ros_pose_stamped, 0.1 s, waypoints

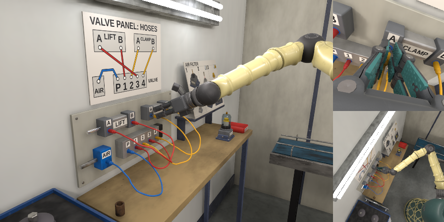R 893 -241 244, 91 0 -41, 0 -100 0, 10. Camera 382 558 485, 50 -83 -24, -86 -51 0
pose: {position: {x: 0.8926, y: -0.2414, z: 0.2440}, orientation: {x: 0.839, y: -0.002, z: 0.543, w: 0.001}}
gripper: {position: 0.0102}

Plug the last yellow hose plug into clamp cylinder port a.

pose: {position: {x: 0.8979, y: -0.2415, z: 0.2445}, orientation: {x: 0.840, y: 0.001, z: 0.543, w: -0.001}}
gripper: {position: 0.0000}
